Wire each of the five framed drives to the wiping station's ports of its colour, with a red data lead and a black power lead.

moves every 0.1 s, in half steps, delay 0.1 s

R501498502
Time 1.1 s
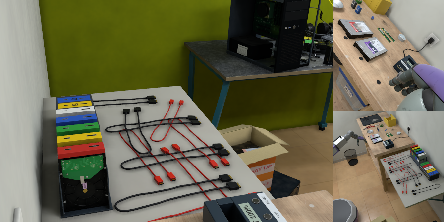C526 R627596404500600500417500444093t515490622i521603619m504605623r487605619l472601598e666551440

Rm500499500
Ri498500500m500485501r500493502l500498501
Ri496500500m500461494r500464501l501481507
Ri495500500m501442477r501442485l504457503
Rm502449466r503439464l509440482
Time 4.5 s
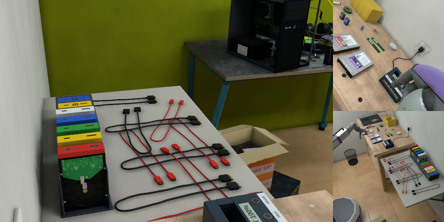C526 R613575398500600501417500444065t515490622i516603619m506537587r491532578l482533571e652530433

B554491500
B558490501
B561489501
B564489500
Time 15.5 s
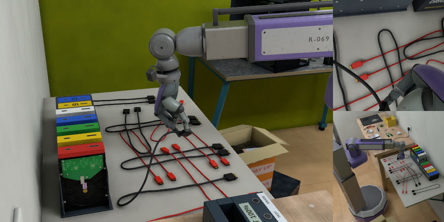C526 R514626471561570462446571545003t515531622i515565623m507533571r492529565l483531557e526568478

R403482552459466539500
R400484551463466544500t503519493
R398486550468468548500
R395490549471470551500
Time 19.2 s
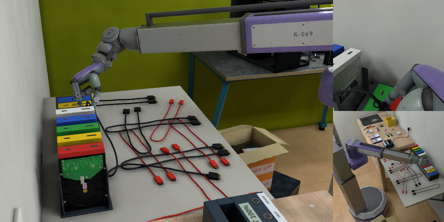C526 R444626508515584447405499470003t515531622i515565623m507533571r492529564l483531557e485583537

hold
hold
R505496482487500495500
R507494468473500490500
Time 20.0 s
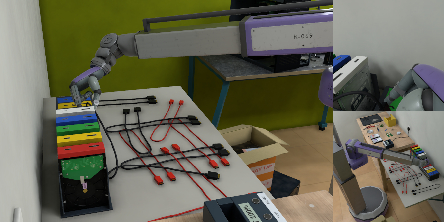C526 R445626503520573435405500470003t515531622i515565623m507533571r492529564l483531557e484588537

R502498499
hold
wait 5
Rt500509498i501493499
R502500499
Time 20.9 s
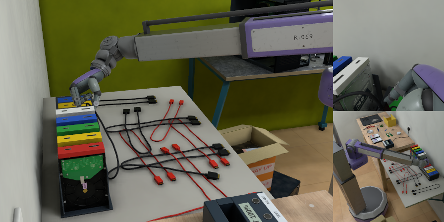C526 R445627501521571432405500470003t515531622i515565623m507533571r492529564l483531557e484589537

R504508498497500499500
R504514498
R504512498497502499500
R502506499
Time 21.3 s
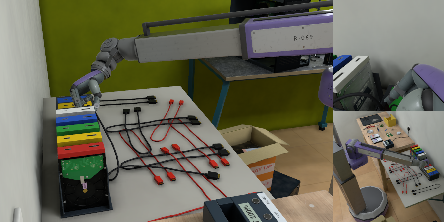C526 R446628501521570432405500470004t514530622i515565623m507533571r492529564l483531557e484591537

R503504501
R501506502505500502500
R500504504515500504500t502510497i501492499
R500502504526500508500t501512496i501490498
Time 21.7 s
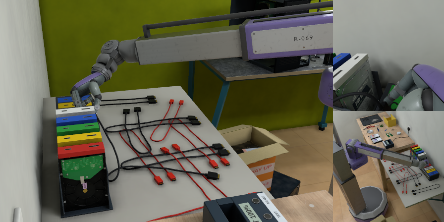C526 R446630501521570432404500471003t515531622i516565623m507533571r492529564l483531557e484592537

R500500504530500508500t500514495i501488498m500500499
R501500502531498510500t500515495i502486497
R502500499531500510500t500516494i502484496
R503500496531500510500t500518493i502482495
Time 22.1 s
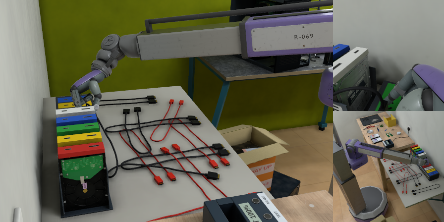C526 R445630502518580443404500471003t516531622i516565623m507533571r492529564l483531557e486586532

R503500496531500510500
R503500496526500508500
R503502496t500517494
hold
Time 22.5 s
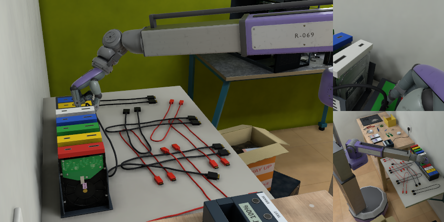C526 R445630502512592462404500471002t516532622i515565623m507533570r492529564l483531557e489581525

hold
hold
R500504500t501521491i504477493
R501504497500498500500t503533483i506465486m500500501
R501506497t504537479i508460482
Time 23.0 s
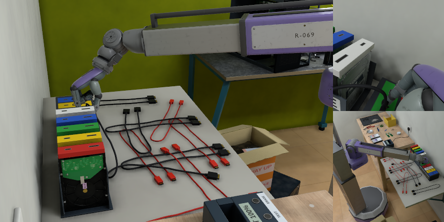C526 R445630502511592464404500471002t516532622i515565623m507533570r492529564l483531557e489581524

Rm499500500
R503506501i507460481m500500499
R503508501
R503510501
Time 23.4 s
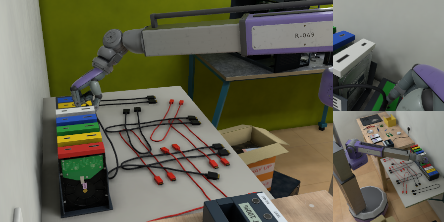C526 R446630502511592463405500470001t516533621i516565623m507533571r492529564l483531557e489581524

R503512501502500499500
R497514499
R494516496
R492516497
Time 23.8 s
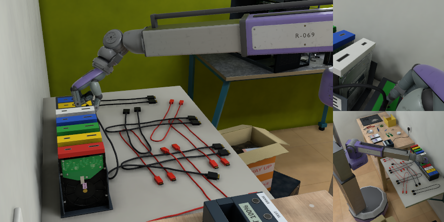C526 R446630502511592464405500470001t516533621i516565623m507533570r492529564l483531557e489581524

R493518499
R497520499t505538479l501500500
R502522499
R503516496
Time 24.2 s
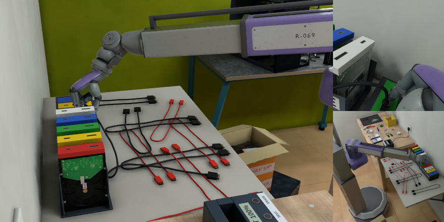C526 R445632502512592464405500470002t517531621i516563622m507533570r492529564l483531557e488582524

R501514497
hold
R499512498
hold
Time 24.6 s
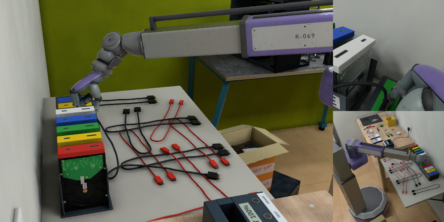C526 R445632502512592464405500470002t517532621i516563622m507533570r492529564l483531556e488583524

hold
R502512499t504542475i509457478
R504512500t504543474i509456477
R505512502i509455476
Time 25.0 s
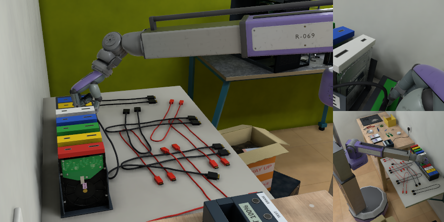C526 R445632502512592464405500470001t517532621i515564622m507533570r492529564l483531556e488583524

R504514500t504541475i510454475
hold
R502514499
R499514498
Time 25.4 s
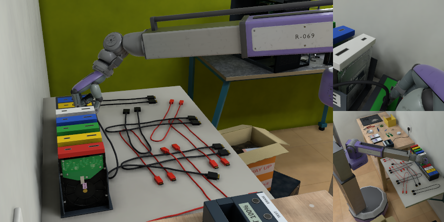C526 R446632502511592464405500470000t517534621i515565623m507533570r492529564l483531556e489583524

R496514497
R496514495
hold
R501514497t505542474i510454476
R504516498
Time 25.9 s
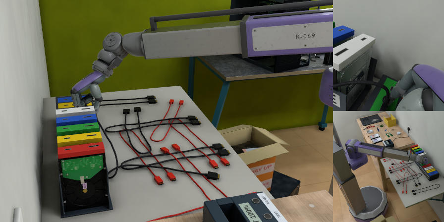C526 R445632502511592464405500470001t517533621i515565622m507533570r492529564l483531556e488583524

R504516498
hold
R498516496
R496516495
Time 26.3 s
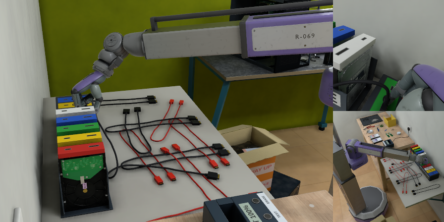C526 R446633502511592464405500470000t517534621i515566623m507533570r492529564l483531556e489583524

R496516495
hold
hold
R498516496
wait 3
R500518496
hold
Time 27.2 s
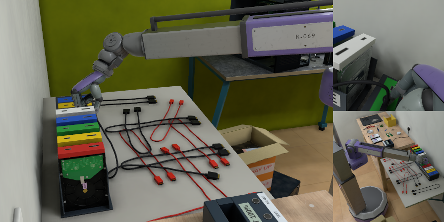C526 R446633502511592464405500470000t518534621i515565623m507533570r492529564l483531556e489584524

R503518496
R503520496
R501520497
R496520497
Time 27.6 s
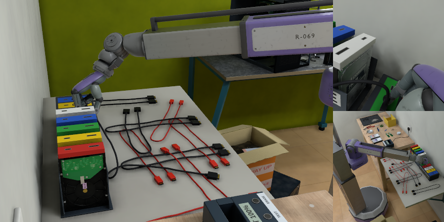C526 R446633502511592463405500470000t518534621i515566623m507533570r492529564l483531556e489584524

R493520494
hold
R495520494
R499520494
R502520495
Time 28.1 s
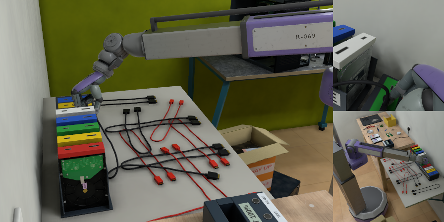C526 R446633502511592464405500470000t518533621i515565623m507533570r492529564l483531556e488584525

R501520497
hold
R496520495
R493520494
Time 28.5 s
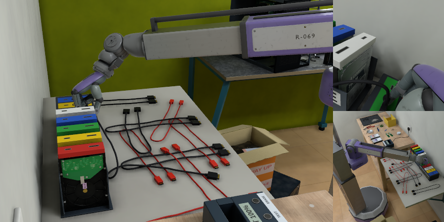C526 R446633502511592463405499470000t518534621i515566623m507533570r492529564l483531556e489584525

hold
R495522494
R497522493
R497522495
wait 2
R498514496t501523490i504474492r500500499
R501508497t499500500i500499500r500500499l499500500
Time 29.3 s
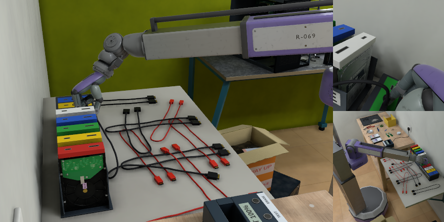C526 R446633502511592464405500470000t518534621i515565623m507533570r492529564l483531556e489584525

R501504497t500499500i500501500r499500500l499500500
R501502497r499500500l501500500
R501496497t500500499i500501500r500500501l501500500
R502492499r501500500
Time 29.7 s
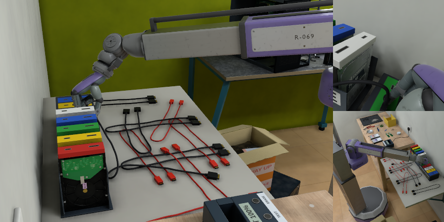C526 R446633502512593464405500470004t518531621i515567623m507533570r491529564l482531556e489584524

Rt500497499i500504500
hold
Ri500502500
Rt499496501i500501500m500502505r499501504l500500506
